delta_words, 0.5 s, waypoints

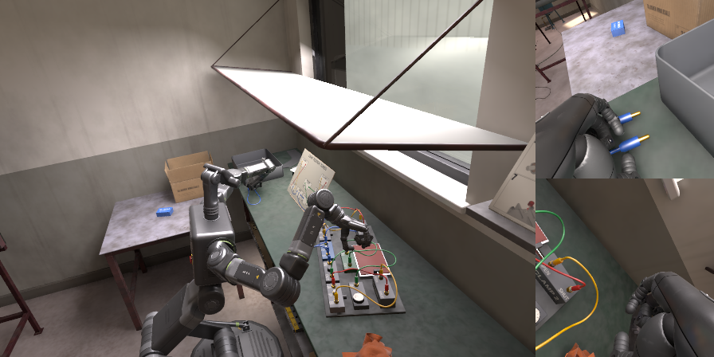R 214 740 917, 5 93 -37, 99 0 14, 13, tips 17 27 106, 17 67 108, 6 44 74, -9 40 66, -21 39 59. L -222 1015 2028, -7 94 33, 98 1 18, 14, tips 17 -26 106, 17 -67 108, 6 -43 75, -10 -40 67, -21 -39 59. Base. Camera 1025, -6 42 90, 99 13 0

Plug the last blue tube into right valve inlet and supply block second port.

R right 0 open 1t499499500i500500500m500500499r500499501l500500500 L right 2 down 13 away 1 open 1t500500500i500500500m500500500r500500500l499500500 B500500500
